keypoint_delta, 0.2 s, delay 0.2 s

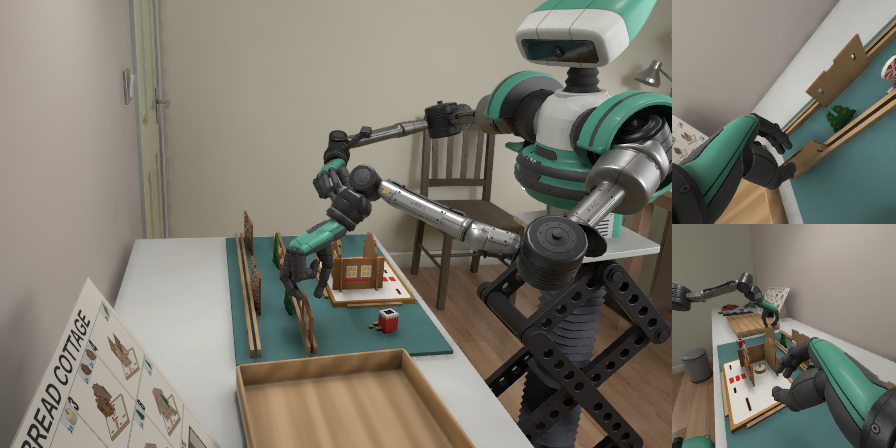R 43 420 1417, 38 72 -59, -58 -31 -76, 19, tips 15 30 125, 24 64 125, 6 64 125, -10 40 66, -21 39 60. L -29 469 1002, 4 98 -20, 98 0 19, 19, tips 15 -30 124, 23 -64 126, 7 -64 125, -10 -40 66, -22 -39 60. Base. Camera 1387, 1 32 95, 100 -5 0

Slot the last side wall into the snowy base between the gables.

R500500500497499496503502503t500500500i500500500m500499500r500500499l500500500 L501528495489501497508501501t500496500i500506500m500505500r500500500l500500500 B500500500
